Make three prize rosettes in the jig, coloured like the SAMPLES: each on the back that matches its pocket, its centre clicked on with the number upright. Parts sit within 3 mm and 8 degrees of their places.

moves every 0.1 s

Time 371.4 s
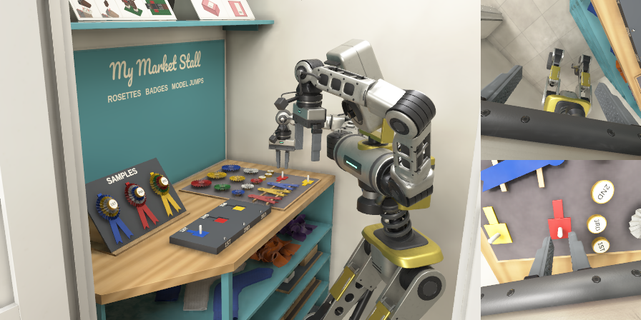C516 R544653758500600500406500535024e614603741 L543586569500600501477499597110e592549520

R500514499
R500516499
R500514500
R500510500
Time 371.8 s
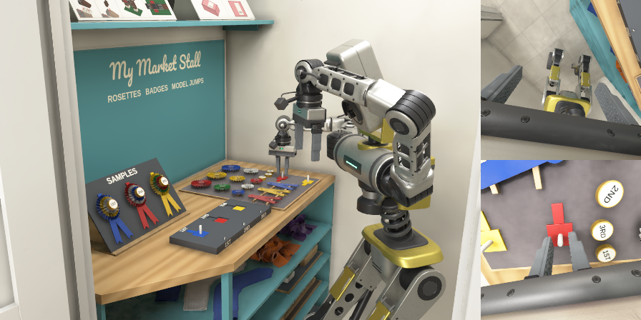C516 R544659758500600500407500536024e614603741 L543586569500600501477499597110e592549520

R500505500
hold
hold
R500500500500500500476
hold
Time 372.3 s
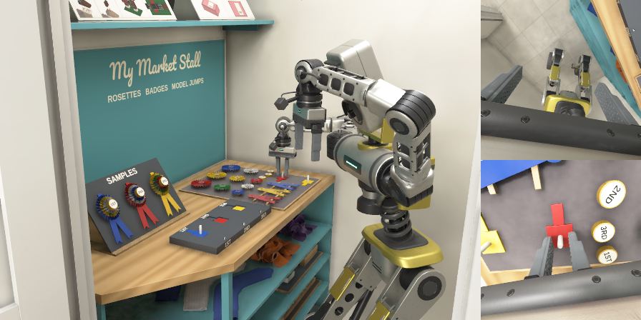C516 R544660758500600500407500536022e614603741 L543586569500600501477499597110e592549520

hold
hold
hold
hold
R500491500e500503500
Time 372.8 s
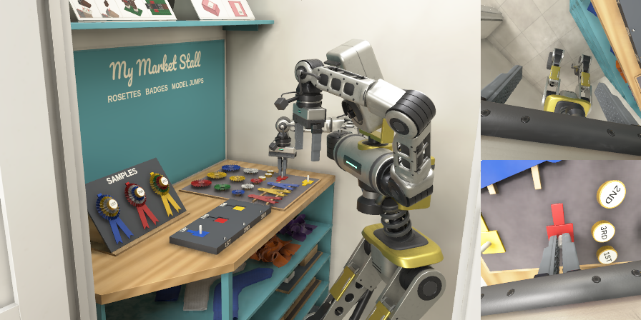C516 R545660758500600500407500536007e614603741 L543586569500600501477499597110e592549520

R500481499500501500500
R498472494500505500500
R494468486500509500500
R487474473500512500500
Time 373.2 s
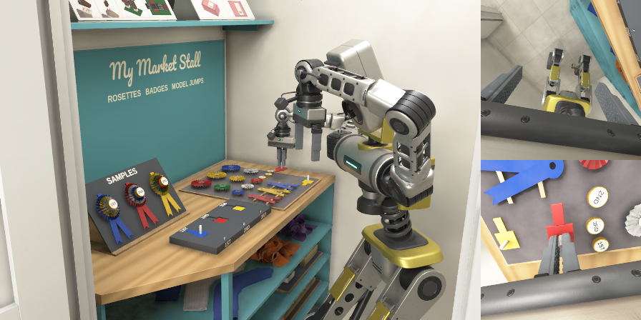C516 R542647754500600500411500545007e614602741 L543586569500600501477499597110e592549520

R481483461500515500500e482500506
R478492455500516500500
R478498454500516500500
R478500453499517500500
